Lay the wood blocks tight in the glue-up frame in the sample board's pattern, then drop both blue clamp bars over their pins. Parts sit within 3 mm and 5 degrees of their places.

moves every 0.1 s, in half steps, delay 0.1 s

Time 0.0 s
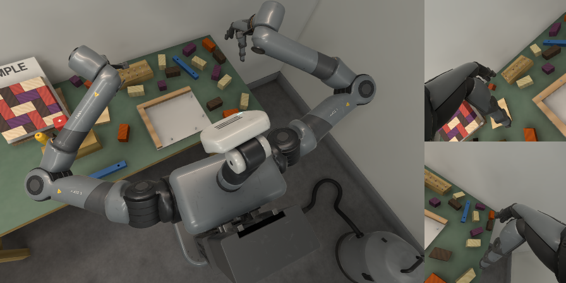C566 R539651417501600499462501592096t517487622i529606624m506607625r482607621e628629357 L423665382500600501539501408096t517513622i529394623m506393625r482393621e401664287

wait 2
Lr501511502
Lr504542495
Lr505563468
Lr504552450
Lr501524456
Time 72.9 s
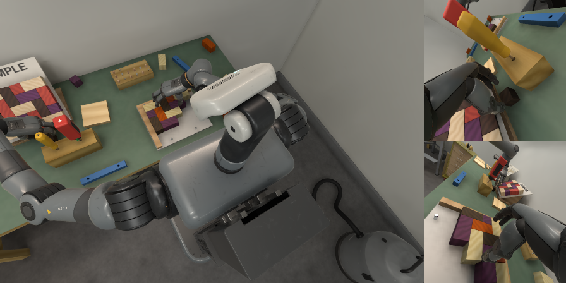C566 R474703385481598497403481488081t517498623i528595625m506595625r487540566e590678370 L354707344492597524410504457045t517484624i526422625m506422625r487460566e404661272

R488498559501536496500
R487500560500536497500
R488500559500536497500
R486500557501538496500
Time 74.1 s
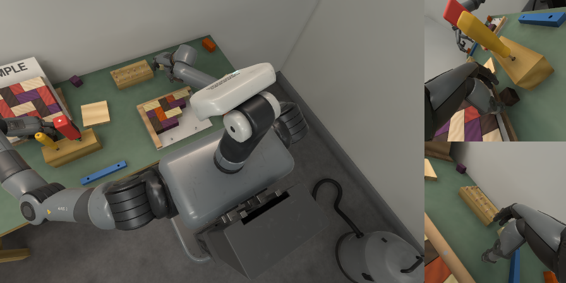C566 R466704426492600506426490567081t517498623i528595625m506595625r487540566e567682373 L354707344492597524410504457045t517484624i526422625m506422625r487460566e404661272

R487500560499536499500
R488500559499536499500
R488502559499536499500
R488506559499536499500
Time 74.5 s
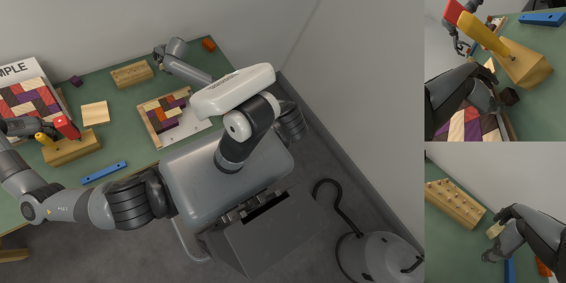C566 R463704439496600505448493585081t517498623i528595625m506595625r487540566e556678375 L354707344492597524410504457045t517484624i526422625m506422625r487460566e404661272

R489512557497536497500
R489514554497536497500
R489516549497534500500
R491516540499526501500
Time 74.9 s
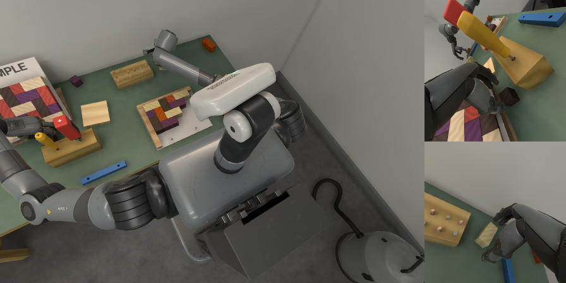C566 R461706452499600503474497596081t517498623i528595625m506595625r487540566e542672377 L354707344492597524410504457045t517484624i526422625m506422625r487460566e404661272

R497510521500514500500
R500502506
hold
hold
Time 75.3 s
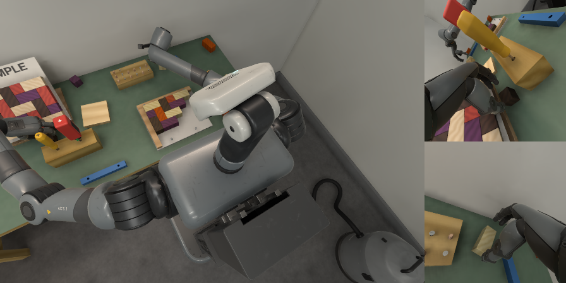C566 R459708457500600502486497599081t517498623i528595625m506595625r487540566e536667378 L354707344492597524410504457045t517484624i526422625m506422625r487460566e404661272

hold
hold
R500520500500502500500
R500540500t500503500i500497500m500497500
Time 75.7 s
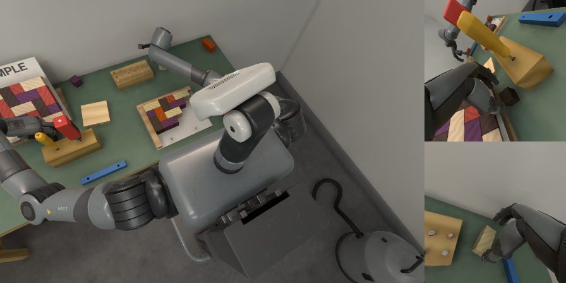C566 R459709457499600503486497599081t517498623i528595625m506595625r487540566e536667378 L354707344492597524410504457045t517484624i526422625m506422625r487460566e404661272

R499548499t500509500i499492500m500492500
R499542499501500499500t500502500i500499500m500499500
R500524500t500507500i500497500m500497500r500500499
R500506500t501511501i500495501m500495500r500500497
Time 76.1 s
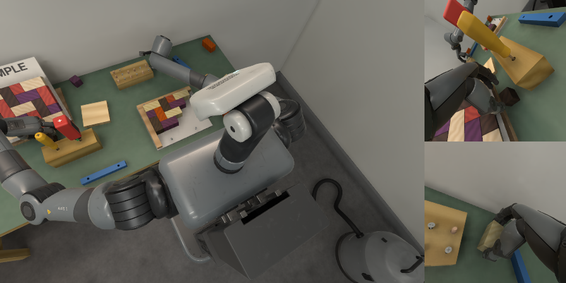C566 R459718457500600503487497599072t517503624i528591625m506591625r487540566e534669376 L354707344492597524410504457045t517484624i526422625m506422625r487460566e404661272

Rt501515500i499492500m500493499
R500496500r500500497
R500478500m500493499r500500497
R501456499
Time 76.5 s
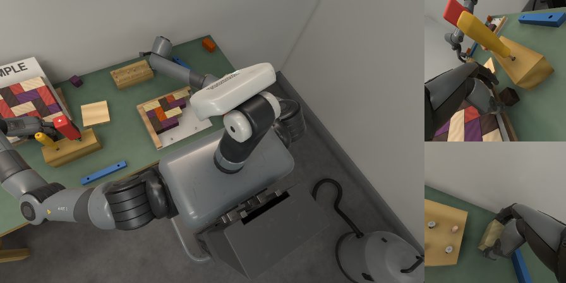C566 R459718457500600503487497599068t517506624i527590625m506590624r487540563e534669376 L354707344492597524410504457045t517484624i526422625m506422625r487460566e404661272

R505436486500492500500r500500497
R507428468500482500500m500494500e540510512
R510440453500472500500r500501497
R512462441500464500500
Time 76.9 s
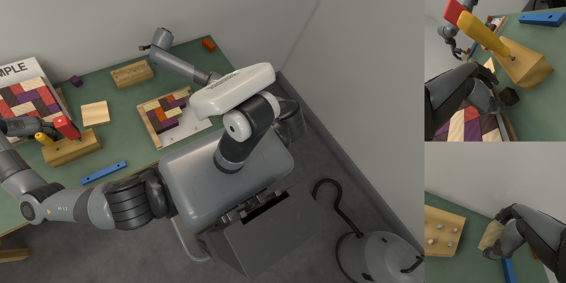C566 R460704453500600504478496597068t517505624i527590625m506590624r487540559e539670378 L354707344492597524410504457045t517484624i526422625m506422625r487460566e404661272

R513478434497462500500
R512484433499462499500t500513500r500501499
R513490431499462499500
R513496428499460499500
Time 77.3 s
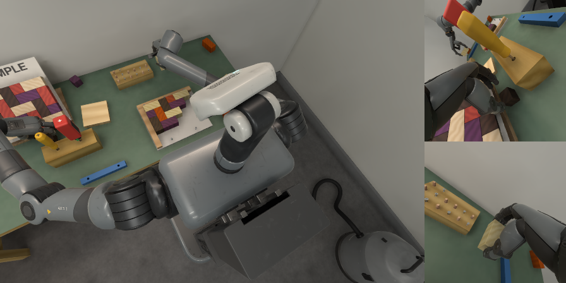C566 R463699438499600504451496587068t516505624i527590625m506590625r487542557e551676376 L354707344492597524410504457045t517484624i526422625m506422625r487460566e404661272

R513500428499460499500
R513500428497462500500
R514502427497460500500e546514490
R513502428500460500500e545510492
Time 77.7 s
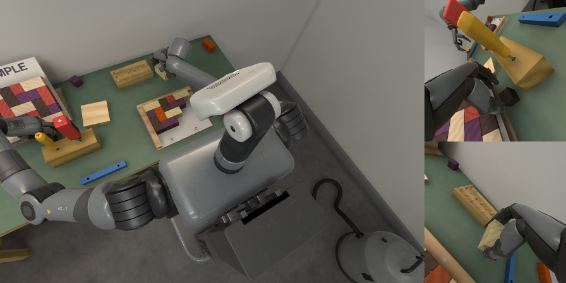C566 R465698423498600502428497569068t516505624i527589625m506590625r487542557e561681373 L354707344492597524410504457045t517484624i526422625m506422625r487460566e404661272

R513502428500462500500e539508492
R513500428497462500500
R513500428497462500500
R513502428499460499500
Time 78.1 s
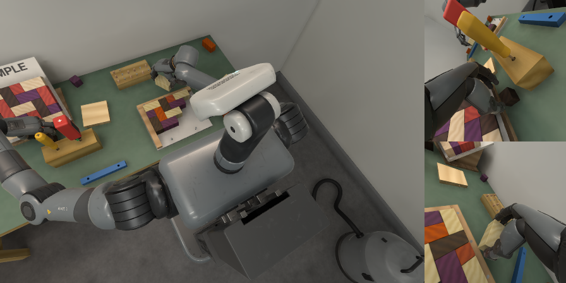C566 R468699407497600502411497545068t516505624i527589625m506590625r487542557e570683371 L354707344492597524410504457045t517484624i526422625m506422625r487460566e404661272

R513502428499460499500
R514500430499462499500
R513500428499462499500
R511500430497462500500
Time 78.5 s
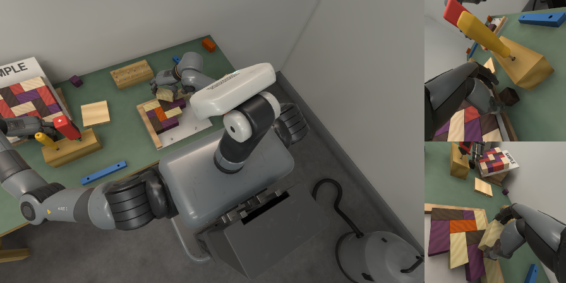C566 R471699391497600501401497517068t516505624i527589625m506590625r487542557e576684369 L354707344492597524410504457045t517484624i526422625m506422625r487460566e404661272

R513500431499462501500t502513500r500501499
R514500430500462500500
R514500430499462499500
R513502431499462499500
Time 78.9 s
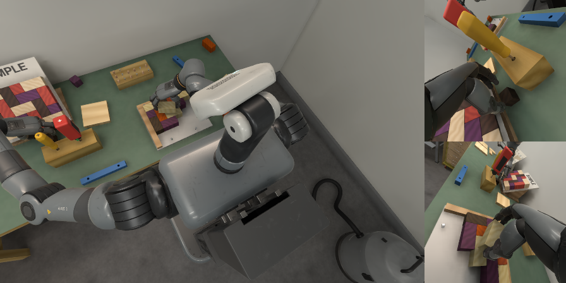C566 R474699375497600500401497487068t517505624i527589625m506590625r486543556e581683369 L354707344492597524410504457045t517484624i526422625m506422625r487460566e404661272

R512506433499462499500
R510510434499464499500
R511512443500468500500
R510514455499474501500
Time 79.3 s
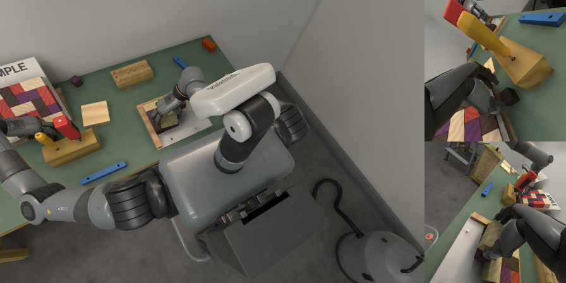C566 R476700361498600499408498460068t517505624i527589625m506590625r486543556e582683369 L354707344492597524410504457045t517484624i526422625m506422625r487460566e404661272

R506508476499484501500
R501502493
hold
hold
hold
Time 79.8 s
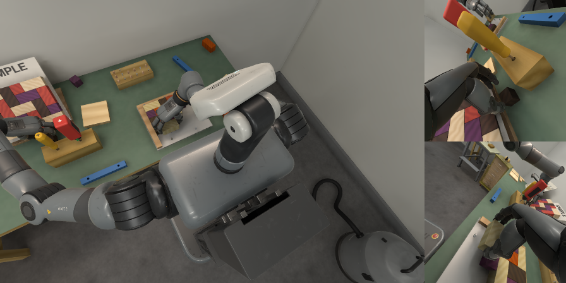C566 R477702356497600498413497451068t517505624i527589625m506590625r486543556e582683369 L354707344492597524410504457045t517484624i526422625m506422625r487460566e404661272

R499514501499500499500 L501522499
R500530503 L500544497499500499500t500497500i500503500m500503500
R500544503 L499550499t500491500i499508500m500509500
R499552501t500510500i500495500m500495500 L500540500t500498500i500502500m500503500
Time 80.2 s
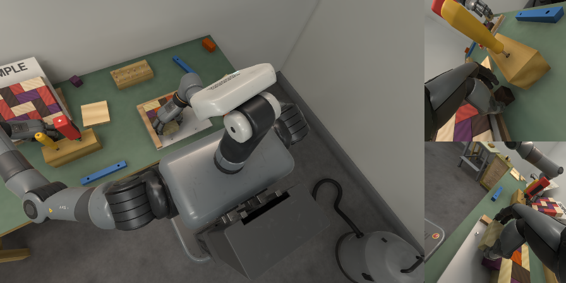C566 R477706356498600498413497451068t517505624i527589625m506590625r486543556e583683368 L354713343493597524410504457042t517483624i526424625m506424625r487460566e405662273

R500546500t500503500i500498500m500498500e506512481 L501524499t500494499i500502500m500502499
R500530500t500499500i500501500m500501500 L501508499t501490498i500504499m500504498r500500497
R501514499t500499500i500501500m500501500 Lt501486497i499507499m500507498
Rt500499500i500502500m500502500 L500496500r500500497
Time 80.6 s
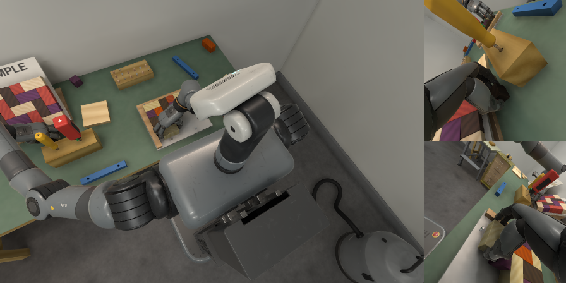C566 R477715356498600497413497451070t517504624i528590625m506591625r486543556e584685365 L354717343493597524410504457032t517477623i526428624m506428624r487460565e405663275

R500500503t500498500i500503500m500503500 L500478500r500500497
R500498500500502500500t500497500 L501458501i500506499r500500497
R495492493t500498500 L507434504500504500500r500500497
R491488486499500501500r500500501 L516414509500510500500r500500497
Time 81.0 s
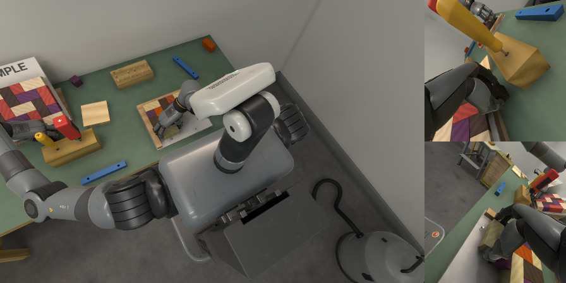C566 R477715356498600498412497452076t516501624i528593625m506593625r486543556e584685364 L355711344493597524410504457031t517476623i526428625m506429624r487460561e405663274

R482490487t500499500r500498504 L530410521500520500500
R475496492 L546418533500528500500e488472511
R476500494r500499503 L561436546500530500500r500499498e485466511
R486500495 L570458554500530497500e488470519
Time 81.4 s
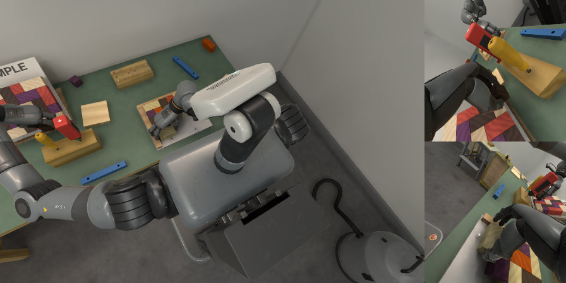C566 R472713354497600497412496452077t516500624i528593625m506594625r487541560e580686365 L363692349496597525404503473031t517476623i526428625m506428624r487460558e402658274

R499498499 L576480559500530497500e493476529
R509494505 L583494560501530499500r500498499e499488531
R510478506t501502500 L592500544500528500500e504504517
R509462511500502500500t500499500i500502500m500502500r500499502 L600498522500528500500e504514501
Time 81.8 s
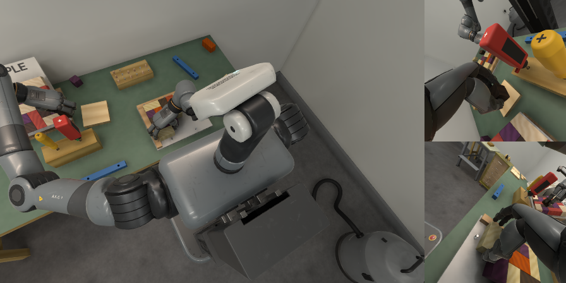C566 R472712354497600497412496452078t516499624i528593625m506594625r487541561e579686365 L381689362503597525400504496031t517476623i526428625m506428624r486458556e401653279

R516456536499510499500r500499504 L603494501501528499500e499502483
R525462568497518497500t500498500r500499505 L603494487501530499500e497498476
R529478588496524499500 L601492480501530499500e500504479
R533494599497526500500r500500502 L603492477499530499500
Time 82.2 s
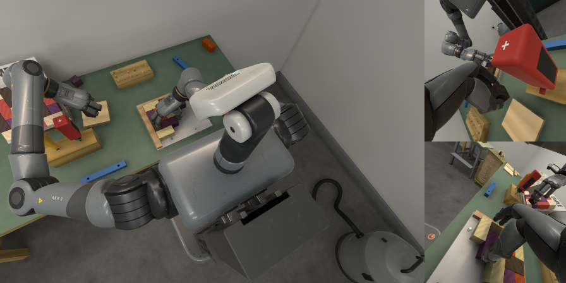C566 R477704365498600496408496461081t517498624i528595625m506595625r487540565e582683368 L404688362507597524402503518031t517476623i526428625m506428624r486457556e401654277

R534498603499528499500r500500501 L604494480499530499500
R534500603499528499500 L602498484500530497500e496492502
R534500603500528500500 L603502490501532499500e495488512
R533500601501528499500 L603508493500532500500
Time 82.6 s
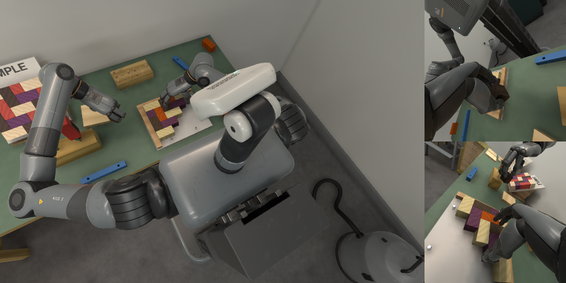C566 R484703387497600495402496481081t517498624i528595625m506595625r487540566e589680369 L427687358513597521409503540031t517476623i526428625m506429624r486457556e401654275

R533500601504528498500 L606510495499530499500
R533500601506528500500 L603508498499530499500
R536500601506528500500 L603504498501530499500
R534498600506528500500 L605506497501530499500
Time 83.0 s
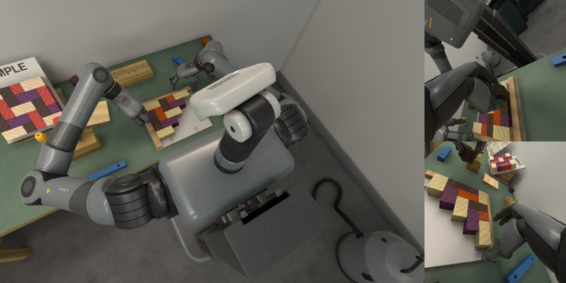C566 R492704410497600497400497502081t517498624i528595625m506595625r487540566e592677370 L451689357517597517421504561031t517476623i526428625m506429624r486457556e403658282

R533500601506528500500 L603520495500532500500e516500557
R533500601507528498500 L597534496500532500500e519500557
R533498601510528498500 L591542497500530500500e532518555
R534500600510528498500 L588544498500528497500e540526554
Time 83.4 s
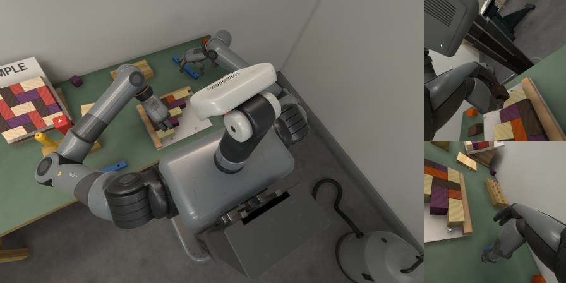C566 R499704433498600502403497524081t517498624i528595625m506595625r487540566e592675373 L473695356521597512438503578031t517476623i526428625m506429624r486457556e408660294

R533500599510528498500 L569534497501522499500
R533500599510528495500 L547522499501516499500
R530498599511528494500 L525512499
R529498600511528494500 L507504498500502500500
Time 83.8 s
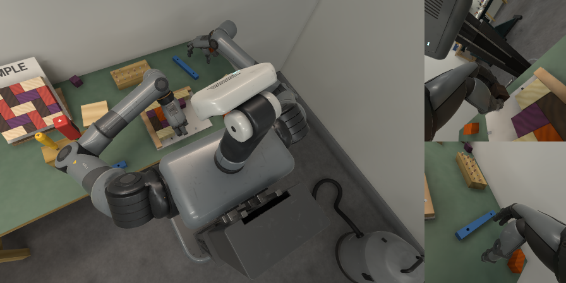C566 R507704456502600509410498544081t517498624i528595625m506595625r487540566e588672377 L487701355523597509451504587031t517476623i526428625m506429624r486457556e415664304

R529500600511528494500
R530502599511528494500
R530510599511528494500
R528518592511526494500
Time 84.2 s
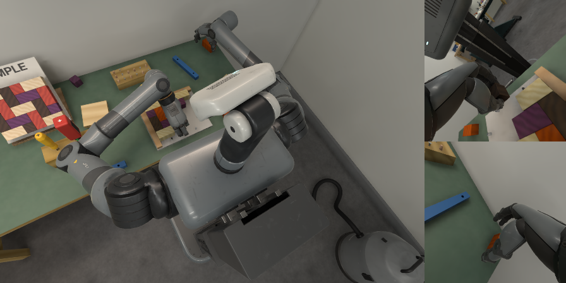C566 R515704478509599515422498562081t517498624i528595625m506596625r487540566e580667383 L487702355523597509451504587031t517476623i526428625m506429624r486457556e416665304

R523522571509522492500
R514520547508516494500
R504510522
hold
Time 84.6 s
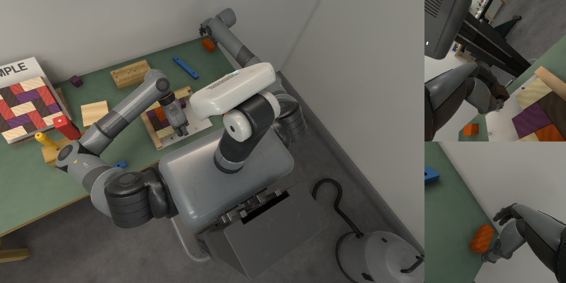C566 R520709492516597518431498573081t517498624i528595625m506596625r487540566e570663388 L487702355523597509451504587031t517476623i526428625m506429624r486457556e416665304

R499500499
R499502499500500500500
hold
hold
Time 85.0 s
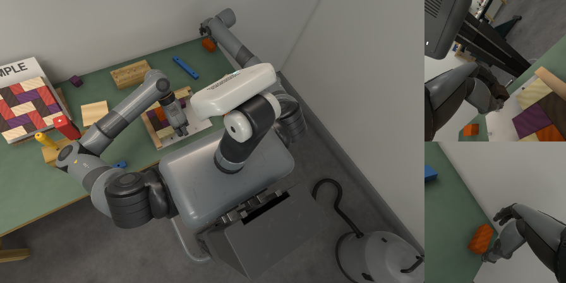C566 R519708492516597518431497573081t517498624i528595625m506596625r487540566e569662388 L487702355523597509451504587031t517476623i526428625m506429624r486457556e416665304

hold
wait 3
L497514500500504500500
L496530502500510500500
L497544500
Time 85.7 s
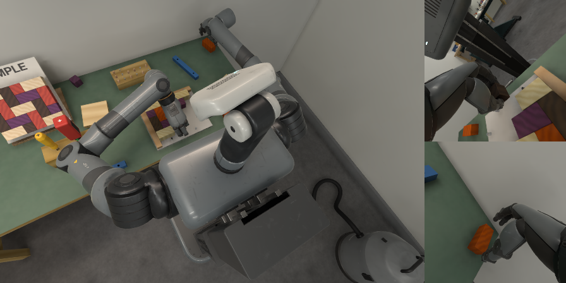C566 R519709492516597518431497573081t517498624i528595625m506596625r487540566e569662388 L487703355523597508452504588031t517476623i526428625m506429624r486457556e416665304

L499552499t500492498i500505499m500504499
L499542499t500497500i500502500m500501500
R500502500 L499528499t500501500i500499500m500499500
R501520499 L499514499t500501500i500498500m500499500
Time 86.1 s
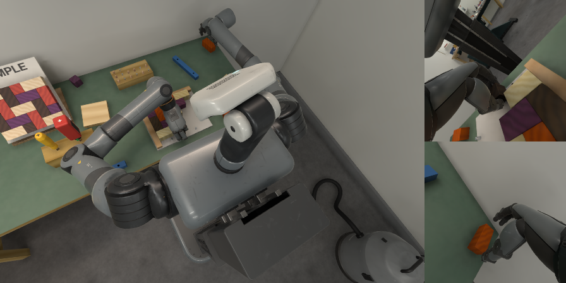C566 R519709492516597518431497573081t517498624i528595625m506596625r487540566e569662388 L486713355523597508455504589032t516477623i526428625m506428624r486457556e418668304

R500540497t500503500i500497500m500497500 Lt500501500i500498500m500498500
R500548497t500509500i499491500m500492500 Lt500502500i500498500m500498500
R500542500501500499500t500503500i500499500m500499500 L501498499501500501500
R500524500t500506500i500497500m500497500r500500499 L503494497508498512500t500502500r500501502
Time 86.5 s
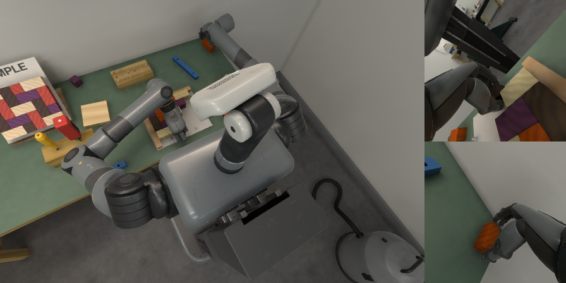C566 R519716492516597518431498573074t517501624i528592625m506592625r487540566e568664387 L486715355523597508455504589036t516479623i526426625m506426624r486457556e418668303

Rt500509501i500496501m500497500r500500497 L505490497514496523500t500502500r500502506
Rt501514500i499492500m500492499 L507488495517494529500r500503506
R500496500r500500497 L505486497517492532500m500499500r500502506
R500480500t501512500i499493500r500500497 L503486503519492533500r500501505
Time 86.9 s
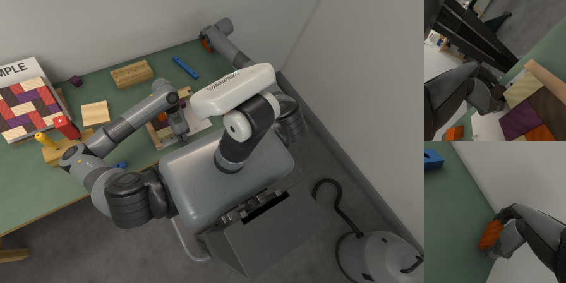C566 R519719492516597519431498573068t517505624i527590625m506590625r487540564e567665387 L487713355508598517453489587039t516481623i526425625m506425624r487459561e417666304

R499458499t501513500r500500497 L499490510517492532500
R494438486500498503500m500494500r500500497 L491494522513494522500
R486424471500496506500r500500497 L485496529508498512500
R474434445502494510500 L482498527
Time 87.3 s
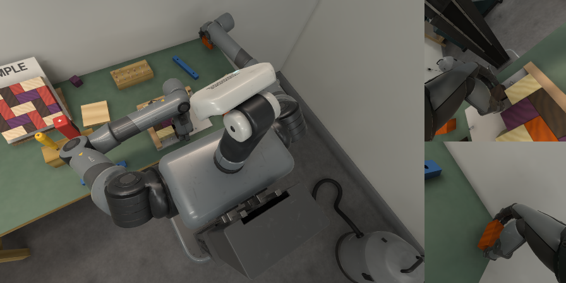C566 R519711491515597519431497572068t517505624i527589625m506590624r487540560e570664387 L485711358486595529453468582040t516481623i526425625m506424624r487460566e418663309

R464454423501492514500 L485498516
R456472410501490514500r500501499 L496498502
R453482408502488513500 L504494493
R453492405501488511500 L504478490
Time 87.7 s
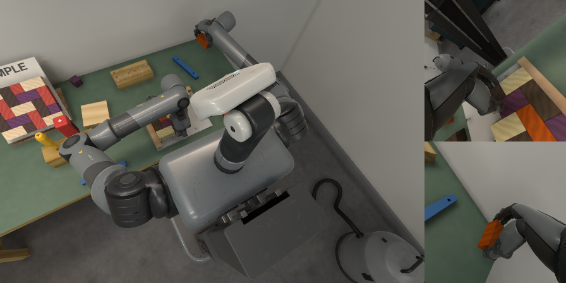C566 R511700476505598521427489568068t517505624i527589625m506590624r487540558e580670381 L483710362484594530453466582040t516481623i526424625m506424624r487460566e418662310

R452498404499490510500r500501499 L498462493499498501500t501503500i500498500m500498500e489476506
R450500402498490509500 L476456497496486499500r500500501e477468496
R450500405499488507500 L452456500493474496500
R450500405499488504500 L436462502493468493500t500501500
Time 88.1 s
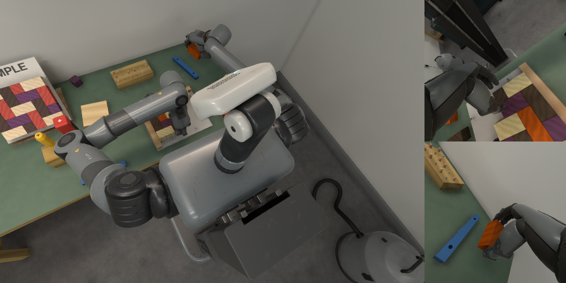C566 R500698455496597522423483562068t517505624i527589625m506590624r487542557e585678373 L481703360482594528450467580043t517483623i526423625m506423624r487460566e415658310

R449500404499490504500 L428468503493464493500
R450498405500490503500 L428472503493464493500
R452498406499490501500 L429472504493464493500
R452498406497490500500 L429472504492464491500
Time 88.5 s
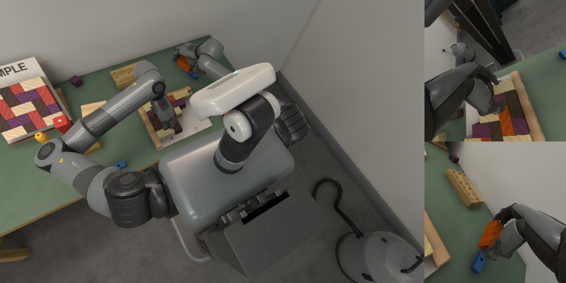C566 R489698434491597522419480555068t517505624i527589625m506590625r487542557e585683367 L466696360482597518429474565045t517484623i526423625m506422624r487460567e408654301

R452500406499490499500 L428472506494464492500
R450500405500490500500 L427474504494464492500
R451498408500490497500 L428474503495466490500
R452496406500490497500 L429472504497466492500
